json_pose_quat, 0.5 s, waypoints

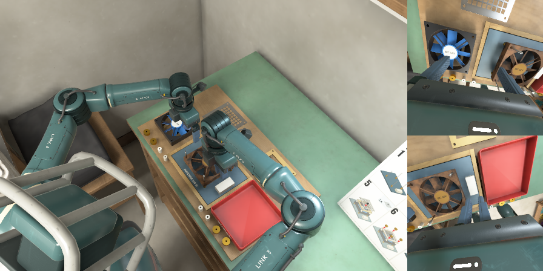R 451 -58 929, -8 -14 -99, -42 -89 16, 16. L 551 132 904, 1 0 -100, -42 -91 0, 110. Base. Camera 39 -272 1854, 45 30 -84, 51 -86 -3
{"right": {"position": [0.451, -0.058, 0.929], "rotation": [0.075, 0.973, -0.218, -0.025], "gripper": 0.016}, "left": {"position": [0.551, 0.132, 0.904], "rotation": [0.000, -0.976, 0.216, -0.005], "gripper": 0.110}, "base": [0.000, 0.000, 0.000]}

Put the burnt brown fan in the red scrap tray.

{"right": {"position": [0.461, -0.060, 0.911], "rotation": [0.084, 0.972, -0.218, -0.023]}}
